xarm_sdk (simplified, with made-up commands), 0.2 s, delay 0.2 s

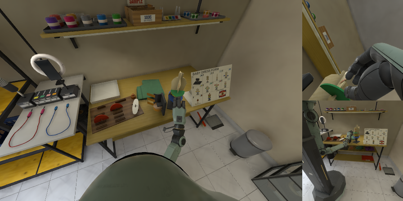R 539 -285 1017, 93 -37 1, 4 14 99, 13, tips 19 40 148, 31 72 150, 8 72 149, -13 49 79. Base. Head -11 48. Camera 107 -15 1543, 66 -13 -74, -19 -98 0
arm.set_servo_cartesian([539.3, -284.8, 1017.3, 89.2, 8.2, 68.1])
arm.set_gripper_position(99)
arm.move_thumb(18.8, 39.8, 148.4)
arm.move_index(30.9, 72.2, 149.6)
arm.move_middle(7.9, 72.3, 149.4)
arm.move_ring(-13.5, 48.7, 79.5)
base.move(0.0, 0.0, 0.0)
head.move(-10.9, 47.9)

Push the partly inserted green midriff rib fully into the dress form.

arm.set_servo_cartesian([531.9, -276.0, 1028.1, 98.7, 16.6, 69.8])
arm.set_gripper_position(102)
arm.move_thumb(18.3, 39.1, 148.5)
arm.move_index(30.5, 72.3, 149.6)
arm.move_middle(7.9, 72.2, 149.5)
arm.move_ring(-13.5, 48.7, 79.7)
